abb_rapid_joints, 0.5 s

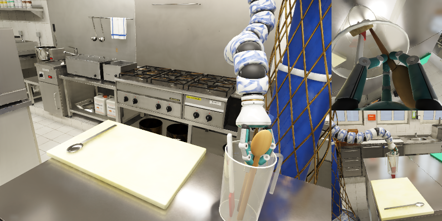R joints -83 11 25 17 46 -27 -15, 527 479 229, 11 44 -89, 14 88 45, 10, tips 0 -7 145, 15 7 146, -15 7 146. Torso joints 878. Camera 916 907 585, -27 -89 -38, -96 28 3
MoveAbsJ [-83.3,11.2,24.6,16.6,46.1,-26.8,-15.4], vmax, fine, tool0;
g_MoveTo 9.9;
Set_thumb [0.0,-6.6,145.4];
Set_index [14.6,6.7,146.3];
Set_middle [-14.7,7.0,146.2];
Set_torso [878.1];

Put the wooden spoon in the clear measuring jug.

MoveAbsJ [-83.6,11.1,24.4,16.5,45.7,-26.5,-15.4], vmax, fine, tool0;
g_MoveTo 6.2;
Set_index [11.9,6.8,145.3];
Set_middle [-12.1,7.0,145.2];
